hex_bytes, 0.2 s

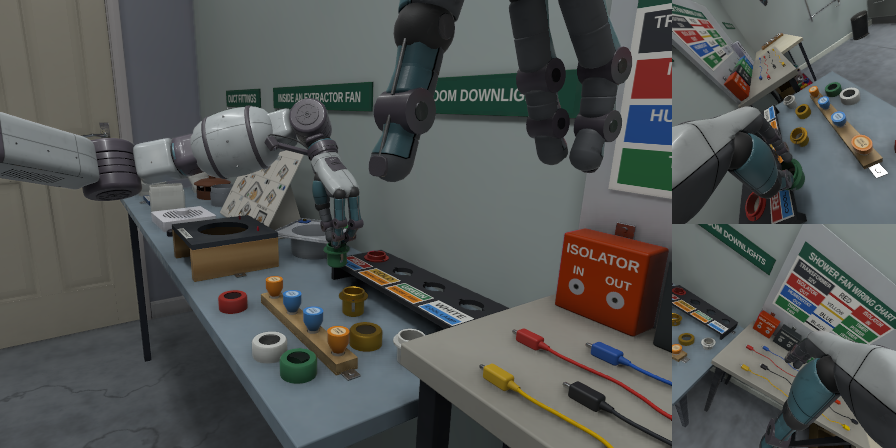R 92 23 276, 0 100 0, 86 0 50, 119, tips 21 -14 152, 30 130 154, 6 130 155. L 1 262 897, 2 100 -1, -58 2 81, 10, tips 19 -39 153, 31 -72 156, 6 -65 152. Base. Camera 379, 0 25 97, 100 -1 0

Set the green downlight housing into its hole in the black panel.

8008008008008008000008008008008008008008008008006F65E87FF7F98007F3FFF800800800800800800800800800800800800
